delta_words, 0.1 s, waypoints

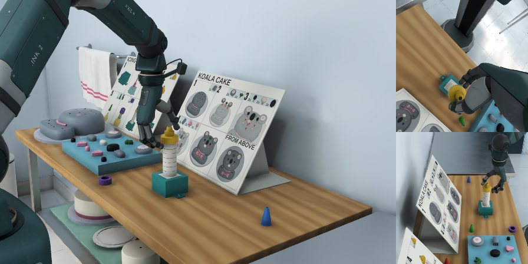R -76 328 1160, 48 80 37, -63 60 -49, 50, tips 16 14 124, 21 79 125, 3 79 125. Base. Camera 1285, 0 27 96, 100 -1 0

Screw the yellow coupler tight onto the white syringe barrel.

R right 3 down 1 near 1 ccw 16 close 11t500505500i500495500m500494500 B500500500
